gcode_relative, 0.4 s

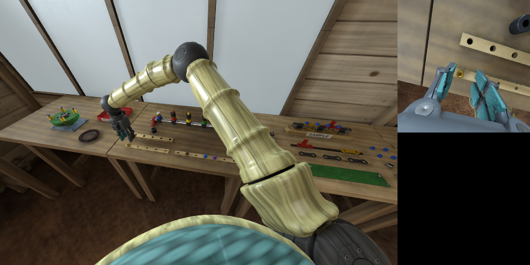R 837 142 73, 0 0 -100, -55 -84 0, 44. Head -22 43. Camera 127 -31 666, 67 -28 -69, -38 -93 0

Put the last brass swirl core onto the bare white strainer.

G91 G1 X-6.7 Y10.0 Z-18.6
